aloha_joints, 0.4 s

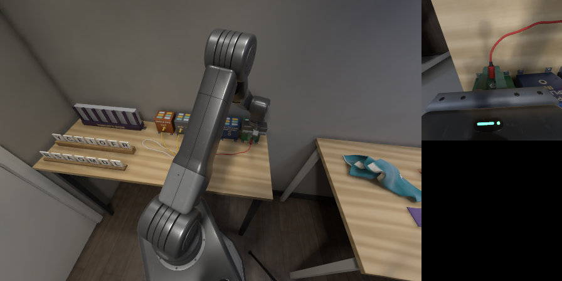R joints 53 54 78 0 48 -19, 342 -482 49, 0 0 -100, 56 83 0, 12. Torso joints 462. Camera -98 -37 721, 60 -29 -75, -43 -90 0
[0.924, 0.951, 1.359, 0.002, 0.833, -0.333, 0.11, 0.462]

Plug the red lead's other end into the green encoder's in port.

[0.910, 0.988, 1.276, 0.003, 0.879, -0.320, 0.00, 0.462]
